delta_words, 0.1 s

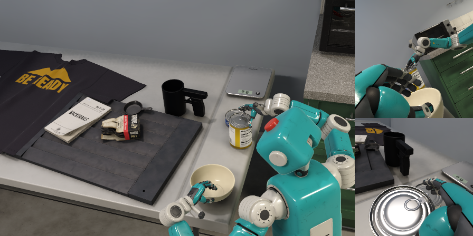R 145 1088 1260, -67 72 -18, -21 4 98, 63, tips 10 -24 70, 14 88 70, 2 88 71, -8 88 68, -21 83 54. L 13 1087 916, 70 64 32, -22 61 -76, 24, tips 9 -14 82, 14 -48 83, 3 -48 83, -8 -48 80, -18 -49 72. Camera 1207, -6 64 76, 100 9 0

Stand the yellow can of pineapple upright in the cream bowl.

R left 6 down 9 near 4t500501501i500500500m500500500r500500500l500500500 Lt500500500i500500500m500500500l500500500
